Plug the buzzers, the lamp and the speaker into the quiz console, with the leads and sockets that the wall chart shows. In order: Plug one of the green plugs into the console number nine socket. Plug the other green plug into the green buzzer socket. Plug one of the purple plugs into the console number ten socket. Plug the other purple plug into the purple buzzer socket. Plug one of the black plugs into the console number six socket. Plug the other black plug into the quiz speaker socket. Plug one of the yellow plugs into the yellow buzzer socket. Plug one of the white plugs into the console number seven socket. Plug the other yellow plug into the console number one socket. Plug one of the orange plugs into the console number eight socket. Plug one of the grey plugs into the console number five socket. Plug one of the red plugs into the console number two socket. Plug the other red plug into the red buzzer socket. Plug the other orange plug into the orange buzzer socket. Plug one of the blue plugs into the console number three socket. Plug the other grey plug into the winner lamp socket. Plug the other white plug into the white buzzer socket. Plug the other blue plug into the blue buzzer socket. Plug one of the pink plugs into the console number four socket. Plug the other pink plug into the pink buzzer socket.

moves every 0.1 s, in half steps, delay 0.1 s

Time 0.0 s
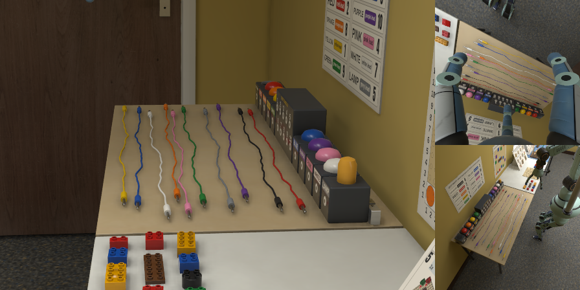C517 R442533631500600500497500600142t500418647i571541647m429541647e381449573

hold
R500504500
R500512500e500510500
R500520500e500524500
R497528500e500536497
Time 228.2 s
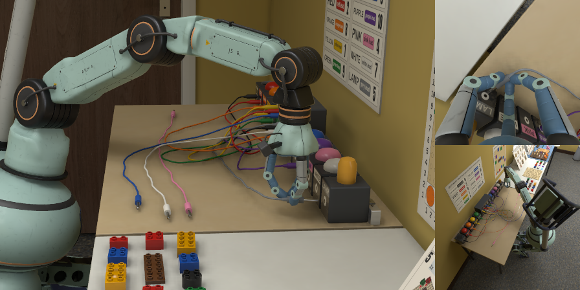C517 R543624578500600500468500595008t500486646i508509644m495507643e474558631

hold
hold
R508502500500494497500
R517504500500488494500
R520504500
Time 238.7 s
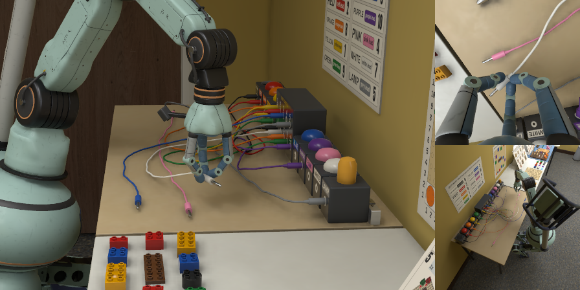C517 R503617588497600500569502572008t500487646i509508644m497509642e452526650

R546496511501464499500
R545496509501464499500
R546496511501464499500
R545498509501464499500
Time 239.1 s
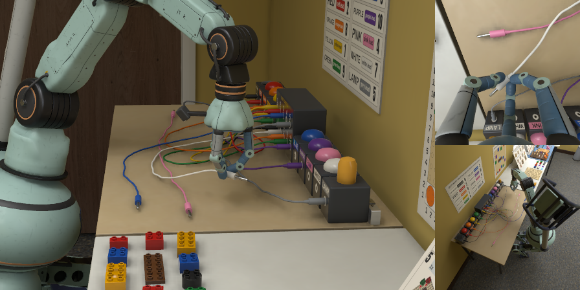C517 R512616590497600500550501587008t500487646i509508644m497509642e456529649

R547500508501464499500
R547504508500464497500
R545506509500464497500
R545510509500464500500
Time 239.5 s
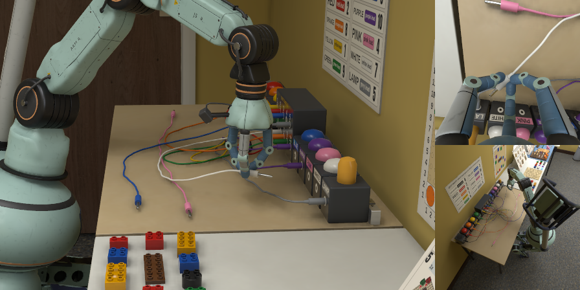C517 R523615592498600500521500598008t500487646i509508644m497509642e461533648

R545514507500464500500
R545518507501462499500
R541520505500464497500
R537520506500468497500
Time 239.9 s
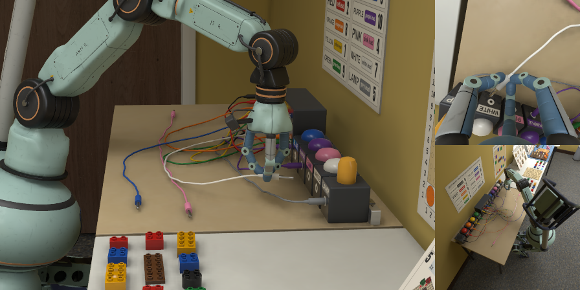C517 R533618594498600500493500600008t500487646i509508644m497509642e466539645

R532520505500474500500
R528520503500486500500
R523518503
hold
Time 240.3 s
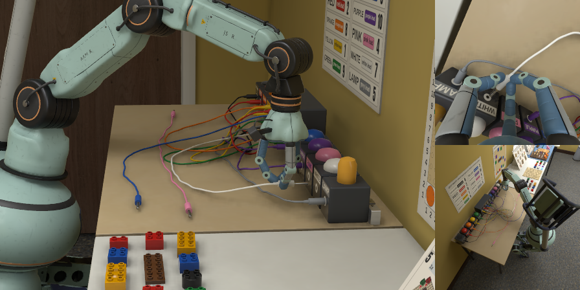C517 R541623595499600500475500597008t500487646i509508644m497509642e471545644

R503502500
hold
hold
R506502500500498500500
R511506500500496500500
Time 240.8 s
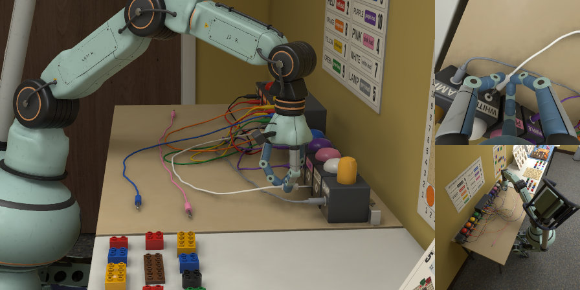C517 R542624595499600500475500597008t500487646i509508644m497509642e472546643

R516506502
R516502502
hold
R503500500
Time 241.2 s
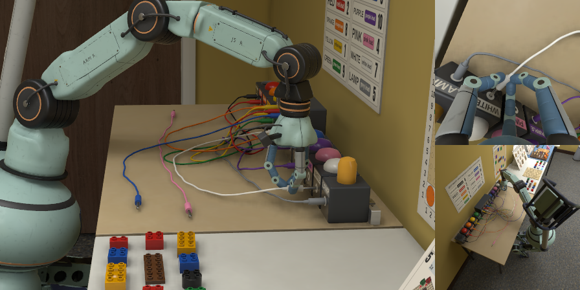C517 R545625596499600500473500596008t500487646i509508643m497509642e474549643

hold
hold
R508500500
R516500502499500499500
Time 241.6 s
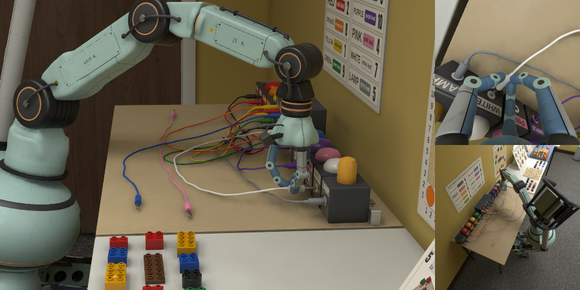C517 R545625596499600500473500596008t500487646i509508643m497509642e474549642

R518500502500500494500
R518498502502500487500
R517498500502500479500t500524485i476484481m516483484
R516500502502500473500t500527483i473482478m519481481
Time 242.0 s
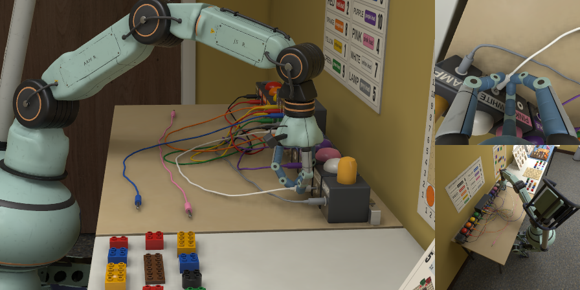C517 R549625596505600501473501596008t500487646i510508644m498509642e475550642

R517498503502500470500t500529480i470480473m521479477
R520498503502500470500
R523498503502500473500
R517498500502500479500i471480474
